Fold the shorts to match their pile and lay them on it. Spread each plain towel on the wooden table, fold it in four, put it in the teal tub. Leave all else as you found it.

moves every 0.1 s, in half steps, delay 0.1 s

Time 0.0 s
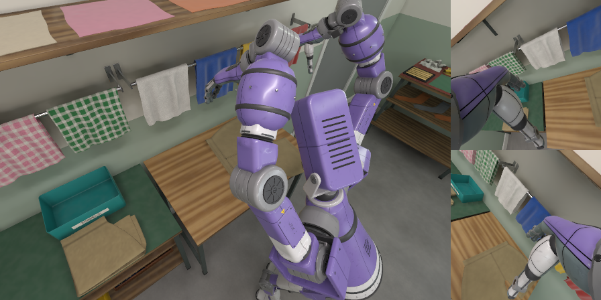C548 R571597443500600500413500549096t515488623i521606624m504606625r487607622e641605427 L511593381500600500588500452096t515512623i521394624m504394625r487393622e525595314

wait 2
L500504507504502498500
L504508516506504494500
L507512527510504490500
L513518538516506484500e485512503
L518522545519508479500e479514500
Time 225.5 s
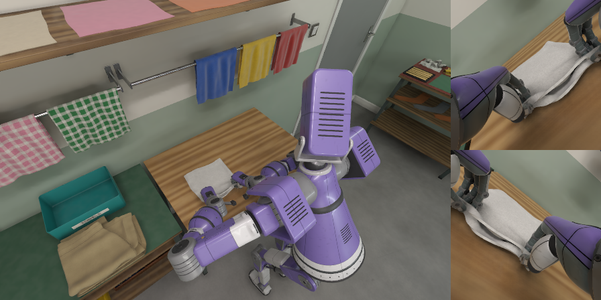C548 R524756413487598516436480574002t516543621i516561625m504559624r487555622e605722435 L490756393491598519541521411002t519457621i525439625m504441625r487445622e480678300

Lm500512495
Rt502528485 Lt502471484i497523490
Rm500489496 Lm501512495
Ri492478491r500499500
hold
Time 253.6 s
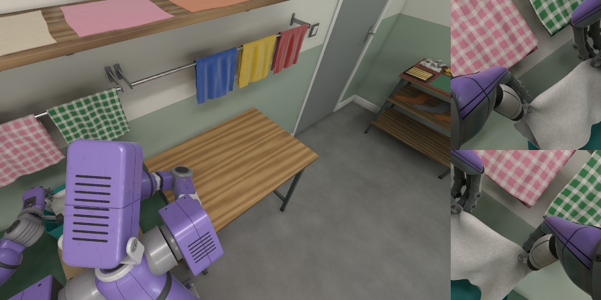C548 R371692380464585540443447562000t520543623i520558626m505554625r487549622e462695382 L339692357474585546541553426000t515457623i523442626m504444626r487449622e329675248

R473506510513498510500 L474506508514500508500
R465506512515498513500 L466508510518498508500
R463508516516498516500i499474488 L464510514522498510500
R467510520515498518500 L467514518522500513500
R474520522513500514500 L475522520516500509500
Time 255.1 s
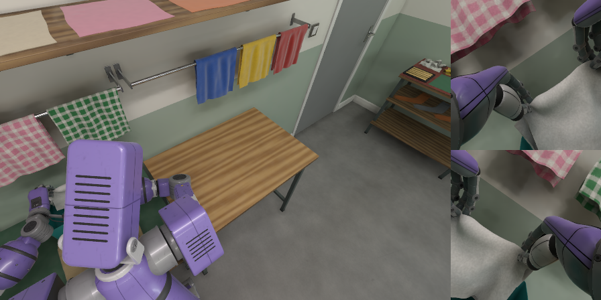C548 R352711397453572551451431553000t521543623i522558626m505555626r487549622e461702378 L320711374466572561535570437000t515457623i523442626m504444626r487449622e333690255

R475520534491500492500t500533481e479482504 L476520533490500494500
R476518533491498492500 L476516533490500494500
R478514529492500493500 L478516529491500495500
R484510523494500494500 L483510522493500496500
R489506515 L489508515495500497500
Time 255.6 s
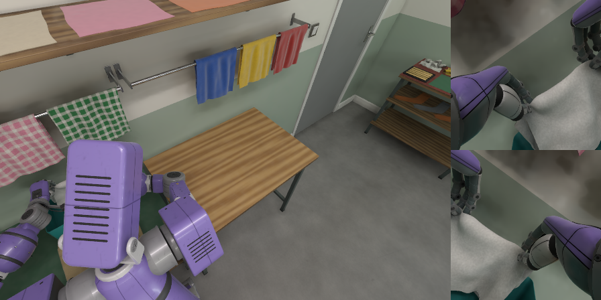C548 R345717406458579544446439558000t521543623i522558626m505555625r487549622e455698378 L314717383470579554539561431000t515457623i523442626m504444626r487449622e333688265

R495504509498500499500 L495504509
L498502503
hold
hold
hold
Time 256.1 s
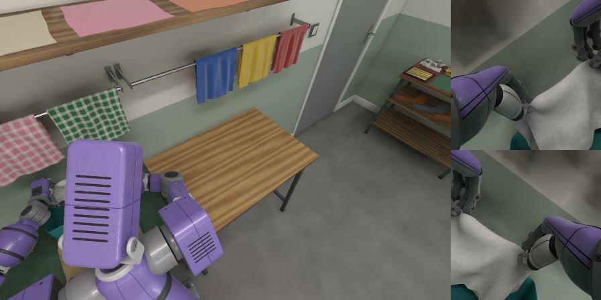C548 R344718408459581543445441559000t521543623i522558626m505554625r487549622e453697377 L312718385471581552539559430000t515457623i523442626m504444626r487449622e333687268

hold
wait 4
R500506500499500497500 L501506498498500499500
R500512500498500496500 L501512498496500500500
R499518497496500495500 L499520497494500499500
R500524496494500494500 L501524498493500496500
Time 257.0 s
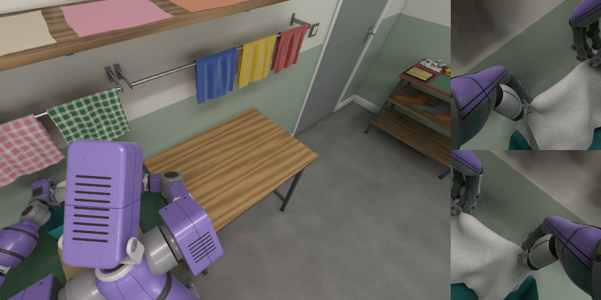C548 R344720408461582542444443560000t521543623i522558626m505554625r487549622e453697377 L312720385472582550540558428000t515457623i523442626m504444626r487449622e333688268

R503528495491500492500 L503526495490500494500
R506528494490500490500 L505526491486500492500
R509524489488500489500 L508526486484500491500
R510524483486500488500e500492504 L512524484484500491500e495482501
R513524482486500488500 L514522483484500491500e495482501
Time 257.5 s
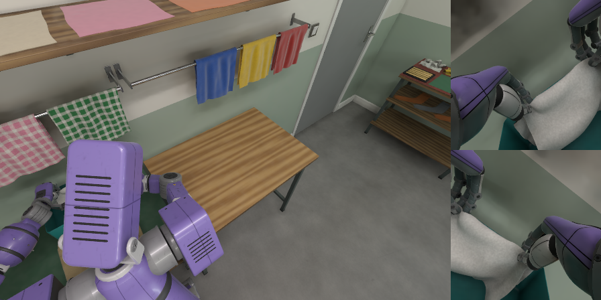C548 R346728406468589534439454565000t521543623i522558626m505554625r487549622e452698376 L314728382478589540543546423000t515457623i523443626m504444626r487450622e332686269

R514522483488500489500 L514522483483500493500e496486502
R513522485486500488500 L512522484484500491500e496488502
R512522484486500488500 L512522484484500491500
R510520483486500488500 L512522484484500491500
R510520483486500488500 L512520484484500491500
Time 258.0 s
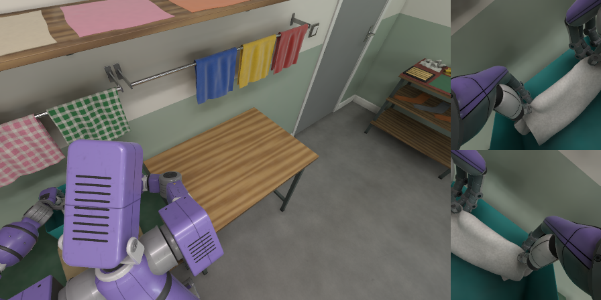C548 R350734400479595522435469569000t521543623i522557626m505554625r487549622e452697377 L318734377485595527546531417000t515457623i523443626m504444625r488450622e331683270

R512520484487500486500 L512518484484500491500
R512520484486500488500 L512520484484500491500
R512518484486500488500 L513520485483500490500
R513518482486500488500 L514518483483500490500
R514520480486500488500 L513518482484500491500t505466481
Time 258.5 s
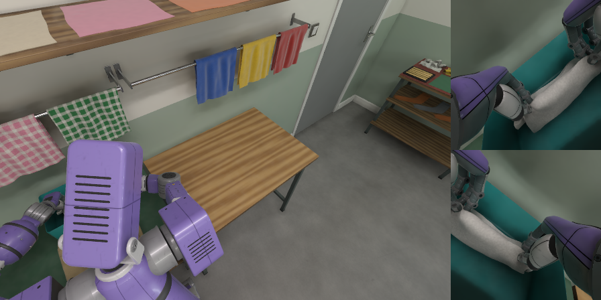C548 R353740395490599510432486572000t520543623i522557626m505554625r487549622e451697376 L322740372493599512548514414000t515458623i523443626m504444625r488450622e331681271

R514522480486500488500 L514520480483500493500
R514520480487500486500 L515520481483500493500
R515518481486500488500 L515520481484500491500
R514516483488500489500 L514518480484500491500
R513516485490500490500 L512514484488500493500
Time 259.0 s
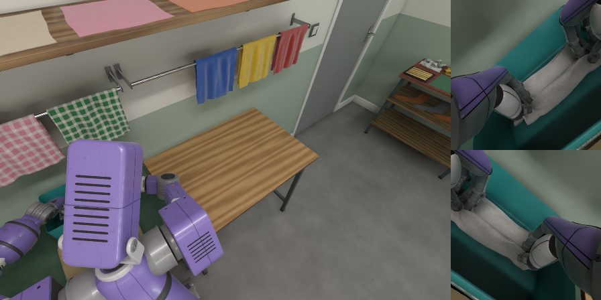C548 R358745389502600498432503573000t520543623i522557626m505554625r487549622e450698375 L326745366501600497549497413000t515458623i523443626m504444625r488450622e331681272

R508512486491500492500 L510512487490500494500
R506508490494500494500 L506510490491500495500
R503504495498500496500 L503504495
hold
hold
